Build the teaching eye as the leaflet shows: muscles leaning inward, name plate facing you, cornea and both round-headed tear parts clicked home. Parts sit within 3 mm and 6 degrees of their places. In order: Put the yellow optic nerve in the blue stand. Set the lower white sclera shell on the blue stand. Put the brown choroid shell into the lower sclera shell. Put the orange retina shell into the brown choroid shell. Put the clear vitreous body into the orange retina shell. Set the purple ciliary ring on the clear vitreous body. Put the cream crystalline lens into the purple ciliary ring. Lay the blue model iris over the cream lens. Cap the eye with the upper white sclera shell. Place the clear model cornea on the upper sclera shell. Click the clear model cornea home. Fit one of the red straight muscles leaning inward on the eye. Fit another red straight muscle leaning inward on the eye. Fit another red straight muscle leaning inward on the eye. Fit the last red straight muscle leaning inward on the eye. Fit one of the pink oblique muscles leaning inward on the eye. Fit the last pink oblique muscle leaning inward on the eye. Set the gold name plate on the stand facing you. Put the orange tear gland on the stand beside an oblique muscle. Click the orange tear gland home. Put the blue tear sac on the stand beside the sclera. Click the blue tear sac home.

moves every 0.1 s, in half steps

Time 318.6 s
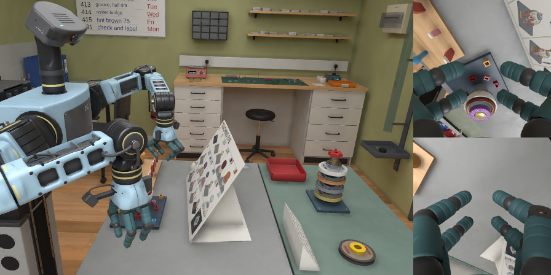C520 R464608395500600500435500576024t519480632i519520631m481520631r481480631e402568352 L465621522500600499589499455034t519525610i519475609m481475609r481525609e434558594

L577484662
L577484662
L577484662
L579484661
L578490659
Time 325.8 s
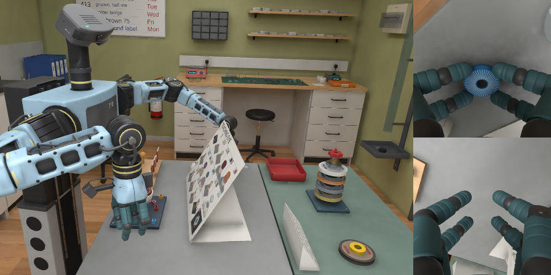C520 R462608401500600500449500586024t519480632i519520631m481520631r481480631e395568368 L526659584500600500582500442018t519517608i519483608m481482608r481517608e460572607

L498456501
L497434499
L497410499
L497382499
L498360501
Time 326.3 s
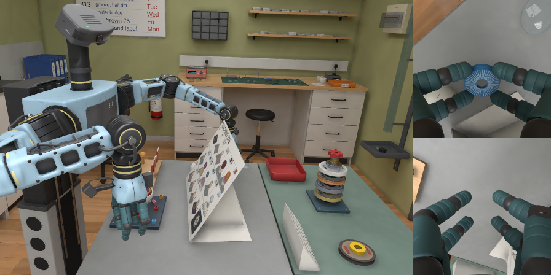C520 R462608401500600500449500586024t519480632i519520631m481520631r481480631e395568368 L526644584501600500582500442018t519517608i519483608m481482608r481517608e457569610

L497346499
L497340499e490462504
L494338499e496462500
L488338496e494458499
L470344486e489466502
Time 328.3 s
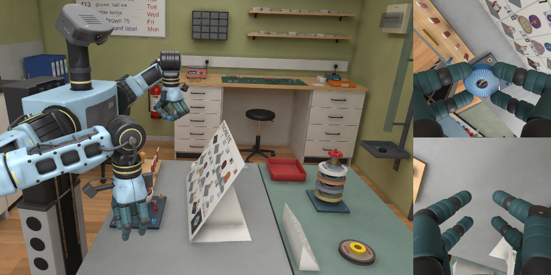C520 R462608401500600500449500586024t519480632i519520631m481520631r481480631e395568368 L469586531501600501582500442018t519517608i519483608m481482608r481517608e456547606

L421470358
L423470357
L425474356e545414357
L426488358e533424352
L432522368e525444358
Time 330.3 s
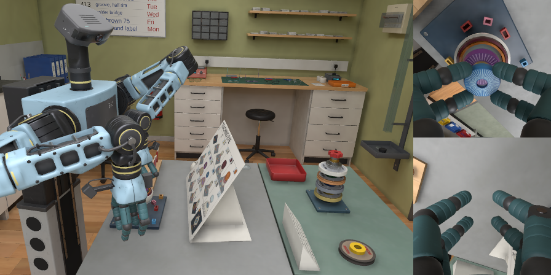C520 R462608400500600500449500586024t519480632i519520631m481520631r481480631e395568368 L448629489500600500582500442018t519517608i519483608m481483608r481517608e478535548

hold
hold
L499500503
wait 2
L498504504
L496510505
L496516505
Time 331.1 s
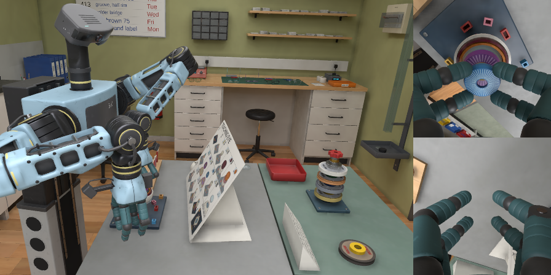C520 R462608400500600500449500586024t519480632i519520631m481520631r481480631e395568368 L448630490500600500582500442018t519518609i519483609m481483608r481517608e478535548

L498520504
L498520501t500498499i500502498r500498499
L498518501i500502499m500502499r500498500
L498514501t500499500i500501500m500501500r500499500
Lt500501500i500499500m500499500r500501500
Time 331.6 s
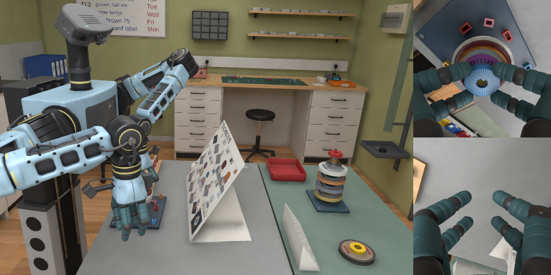C520 R462608400500600500449500586024t519480632i519520631m481520631r481480631e395568368 L448633490500600500582500442019t519517609i519483609m481482608r481518608e479536546

Lt500504500i500496500m500497500r500503500
L498500504t500505500i500495500m500495500r500505500
Lm500496500
hold
hold
Li500499500
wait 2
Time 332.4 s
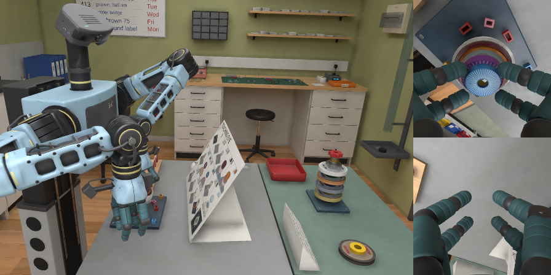C520 R462608400500600500449500586024t519480632i519520631m481520631r481480631e395568368 L448634490500600500582500442029t519523609i519477609m481478609r481523609e479536546

L499480503t500510507i500490507m500489508r500510508
L499458503t500519518i500478522m500477522r500523522
L504426510t500523520i500479520
L512402519m500485512r500519513
L530386545t500509506i500490505m500490505
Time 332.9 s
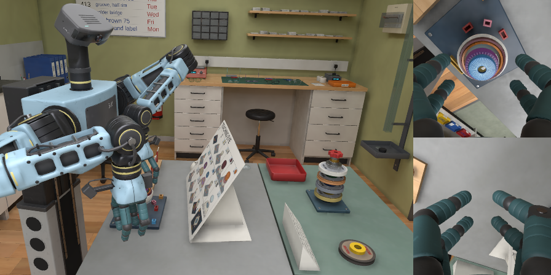C520 R462608400500600500449500586024t519480632i519520631m481520631r481480631e395568368 L449623491500600500582500442076t519547630i519455630m481455630r481547630e477533551

L550386570t500504502i500494502m500494502
L571404599
L587428620
L592450636
L592462645
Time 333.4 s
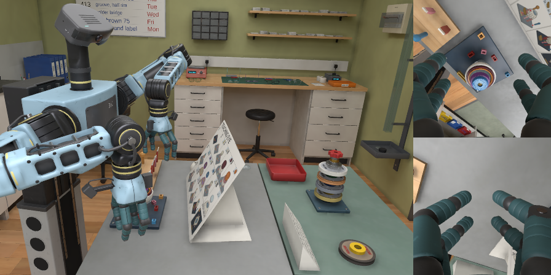C520 R462608401500600500449500586024t519480632i519520631m481520631r481480631e395568368 L464607510500600499582500442084t519550631i519450631m481450631r481550631e470535582

L587470651e416570656
L582474654e407578638
L576480660e401586621
L571484663e401592602
L567490665e404590581
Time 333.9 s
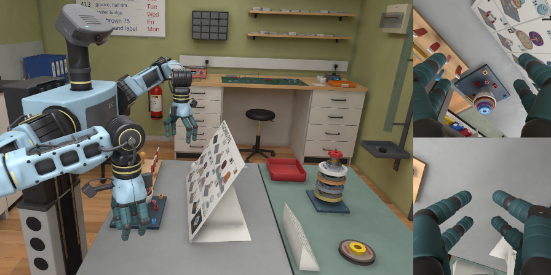C520 R462608401500600500449500586024t519480632i519520631m481520631r481480631e394568368 L480602540500600499582499442084t519550631i519450631m481450631r481550631e453550609

L565496665
L563508666
L561522662
L554556648
L543590626
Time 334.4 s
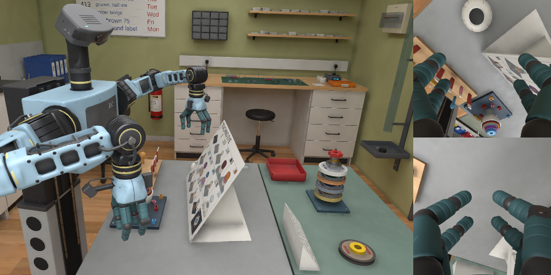C520 R462608401500600500449500586024t519480632i519520631m481520631r481480631e395568368 L491604567500600498581499442084t519550631i519450631m481450631r481550631e437567619

L530626594
L517648562
L508648535
L502636518
L498608508
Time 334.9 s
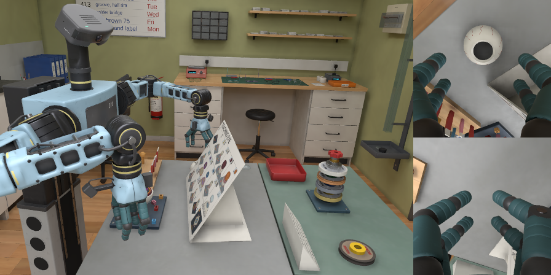C520 R462608401500600500449500586024t519480632i519520631m481520631r481480631e395568368 L495629579499600499582500442084t519550631i519450631m481450631r481550631e431573620

L498582504501500497500
L497550502
hold
hold
hold
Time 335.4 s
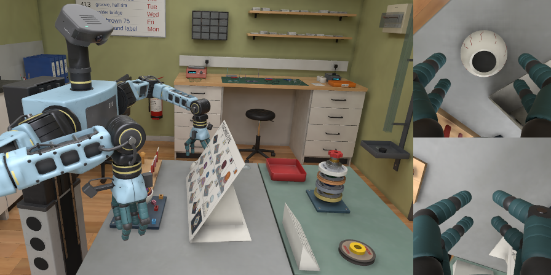C520 R462608401500600500449500586024t519480632i519520631m481520631r481480631e395568368 L495640580500600500582500442084t519550631i519450631m481450631r481550631e431573620

hold
hold
hold
L499500498
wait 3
L499518498
L500540496
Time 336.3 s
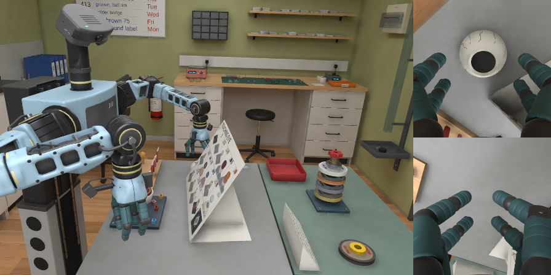C520 R462608401500600500449500586024t519480632i519520631m481520631r481480631e395568368 L495640580500600500582500442084t519550631i519450631m481450631r481550631e431573620

L500562496
L500572496500500500500
L499564498
L497550499
L497530499
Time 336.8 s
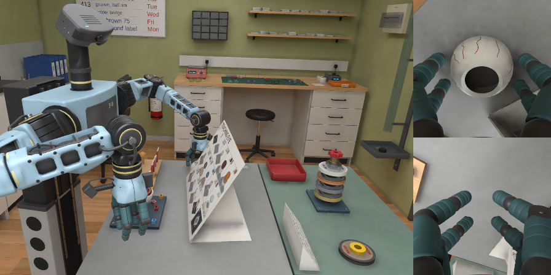C520 R462608401500600500449500586024t519480632i519520631m481520631r481480631e395568368 L496653579500600500582500442084t519550631i519450631m481450631r481550631e436572619

L497514499
hold
Lt500496500i500505500m500505500r500494500
hold
Lt500496500m500505500r500494500
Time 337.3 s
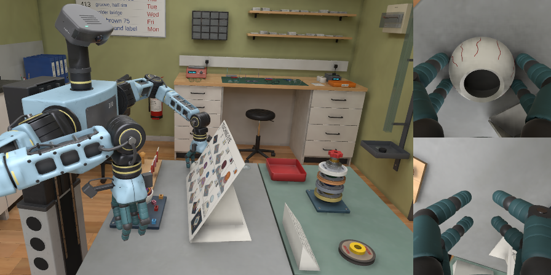C520 R462608401500600500449500586024t519480632i519520631m481520631r481480631e395568368 L496654579500600500582500442077t519547631i519454631m481453631r481546631e436572619

Lt500496498i500505497m500505497r500494495
Lt500496496i500505495m500505494r500494492
Lt500494492i500505493m500506491r500496495
Lt500497501i500505501m500504501r500497502
Lt500494503i500510503m500509504r500492504
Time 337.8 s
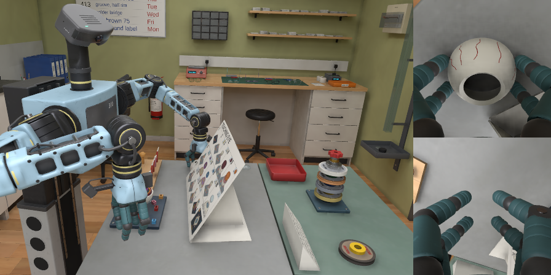C520 R462608401500600500449500586024t519480632i519520631m481520631r481480631e395568368 L496654579500600500582500442071t519544628i519456627m481457626r481543627e436572619

Lt500491504i500515503m500514504r500486502
Lt500490501i500515501
Lm500514500
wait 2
L498492501
L498482501
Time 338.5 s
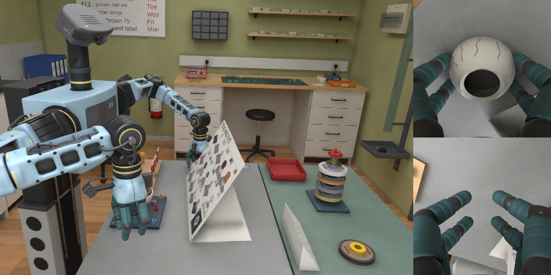C520 R462608401500600500449500586024t519480632i519520631m481520631r481480631e395568368 L496654579500600500582500442068t519542630i519458630m481458630r481541629e436572619

L498470501
L497460499
L497438499
L498414497
L496384493
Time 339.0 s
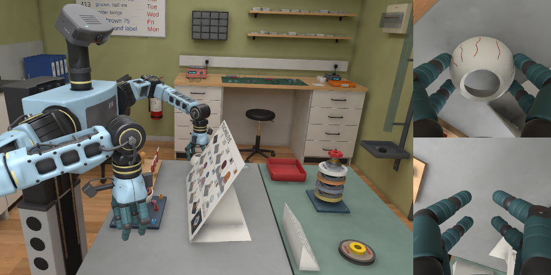C520 R462608401500600500449500586024t519480632i519520631m481520631r481480631e395568368 L496643579500600500582499442068t519542630i519458630m481458630r481541629e433572620

L492366486
L483356473
L474356455
L461370433
L450386411
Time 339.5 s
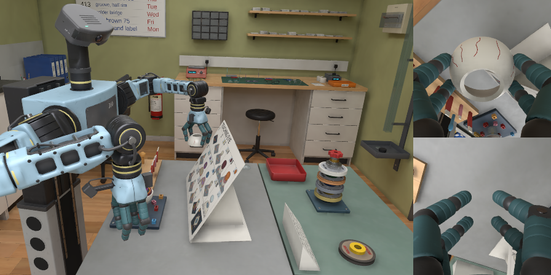C520 R462608401500600500449500586024t519480632i519520631m481520631r481480631e395568368 L492617571501600500582499442068t519542630i519458630m481458630r481541629e432571620

L440408392
L432424380
L428436373
L426442369
L425444368e586418449
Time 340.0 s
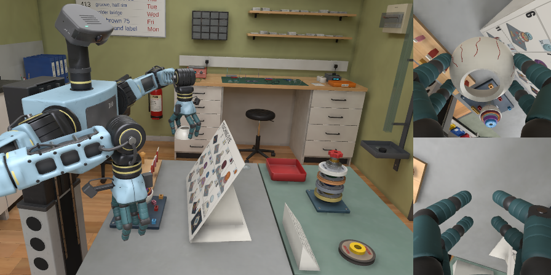C520 R462608401500600500449500586024t519480632i519520631m481520631r481480631e395568368 L481604551501600501582499442068t519542630i519458630m481459630r481541629e444562616

L425446368e588408433
L425448368e586400418
L425448368e581398403
L425448368e573400391
L425446368e562402379
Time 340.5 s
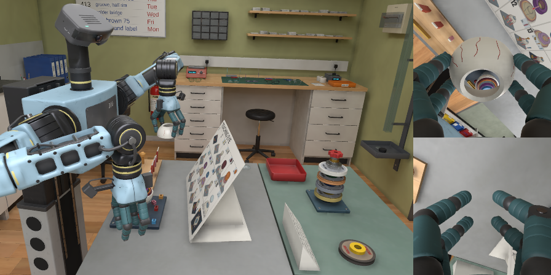C520 R462608401500600500449500586024t519480632i519520631m481520631r481480631e395568368 L468593526501600501582500442068t519542630i519458630m481459630r481541629e460543601

L424446366e551408370
L424450366e537414362
L424468366e527426358
L427496371e522442357
L438544393e521466371
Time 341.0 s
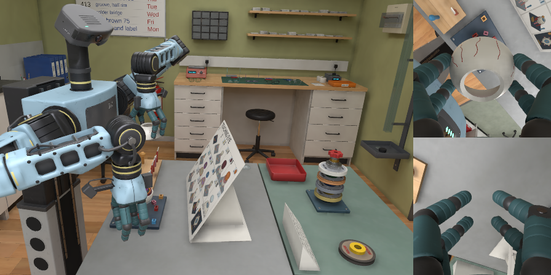C520 R462608400500600500449500586024t519480632i519520631m481520631r481480631e395568368 L453586498501600501582500442068t519542630i519458630m481459630r481541629e468527575

L453592421e525492393
L470628452e528512417
L484646477e530526432
L490648492e530532442
L493638500e527534445
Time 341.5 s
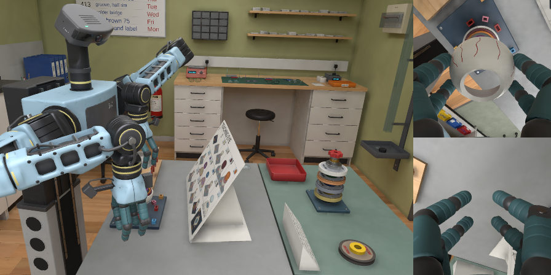C520 R462608400500600500449500586024t519480632i519520631m481520631r481480631e395568368 L449610489500600501582500442068t519542630i519458630m481459630r481541629e473528557

L494614501e521530454
L495586503e516524464
L497554502e510514478
hold
hold
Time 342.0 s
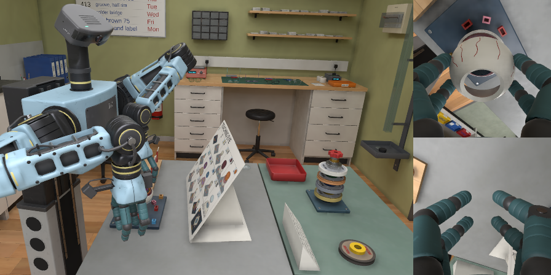C520 R462608400500600500449500586024t519480632i519520631m481520631r481480631e395568368 L449624489500600500582500442068t519542630i519458630m481459630r481541629e476532550

hold
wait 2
L498508504498500501500
L499520506
L499534506
L499544506498500501500
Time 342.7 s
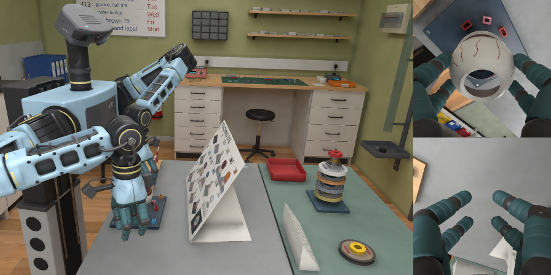C520 R462608400500600500449500586024t519480632i519520631m481520631r481480631e395568368 L449626489500600500582500442068t519542630i519458630m481459630r481541629e477533550

L499544503
L499540503t500493500i500510500m500510500r500490500
Lt500498500i500503500m500503500r500497500
L497514502t500501501i500499501m500499501r500501502
Lt500503501i500497501m500497501r500503502
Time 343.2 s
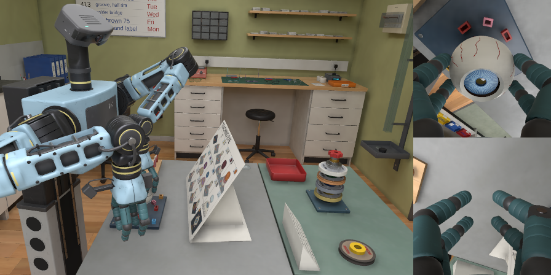C520 R462608400500600500449500586024t519480632i519520631m481520631r481480631e395568368 L449633489499600499582500442070t519543630i519457630m481457630r481542629e478536547

Lt500504501i500497501m500496501r500504502
Lm500497501
L499500503i500498500r500503500
Lm500499500r500502500
Lm500499500r500502500
Li500499500
Lm500499500
Lt499501500i500499500
hold
Lt500501500
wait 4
L498500504
hold
hold
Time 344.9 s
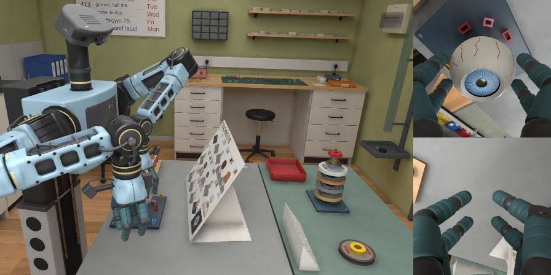C520 R462608400500600500449500586024t519480632i519520631m481520631r481480631e395568368 L448633490499600499582500442079t519548631i519452631m481453631r481547631e478536546

hold
L499478503
L499456503
L499428503
L497410502t500496499i500505498m500504498r500495497
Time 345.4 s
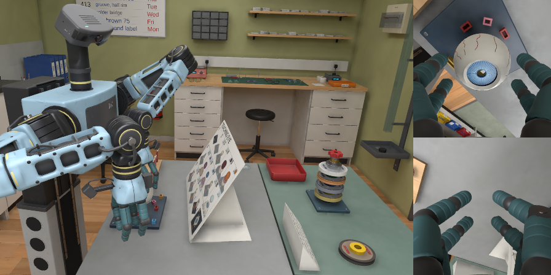C520 R462608400500600500449500586024t519480632i519520631m481520631r481480631e395568368 L449627490500600499582500442079t519548631i519452631m481453631r481547631e477534549

L498384501500502500500t500489490i500513487m500512487r500487486
L498362501t500487486i500515485m500514485r500484484
L499338503501504502500t500485483i500515483m500515483r500486484
L499324506501504502500t500489487i500510488m500511488r500490489
L506318513501506502500t500500499i500501499m500502499r500499499
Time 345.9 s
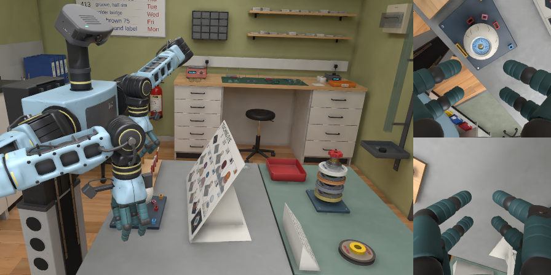C520 R462608400500600500449500586024t519480632i519520631m481520631r481480631e395568368 L449599490500600499581499441040t519528612i519472613m481472613r481528613e473527560

L518320524501508502500t500498497i500502497m500502497r500498497e465472557
L546344551t500498499i500503499m500502499r500498499
L575374578500508500500t500494497i500507497m500507497r500494497
L601424606502508499500t500499500i500501500m500500499r500499500
L619466624502508499500t500498499i500502499m500503499r500497499
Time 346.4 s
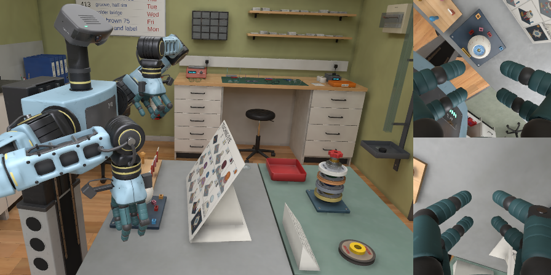C520 R462608400500600500449500586024t519480632i519520631m481520631r481480631e395568368 L461573501499600498578499437034t519526612i519475612m481475612r481525611e467527576

L629500632503508501500t500501499i500498499m500499499r500501499
L633518631503508501500t500499499i500501499m500501499r500499499e483574602
L633526631503508498500t500501500i500498500m500498500r500502500e478570589
L633526631503508498500i500499500m500499500e475564577
L634526633503508498500e476560564
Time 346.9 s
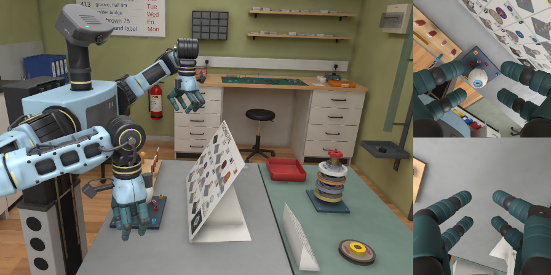C520 R462608400500600500449500586024t519480632i519520631m481520631r481480631e394568368 L486576525499600498574500433035t519526611i519474611m481474611r481526611e464540595

L637526634503508498500e481552549
L637528634503508498500e486542535
L638528631503508498500
L636528632502508496500
L636530632502508496500
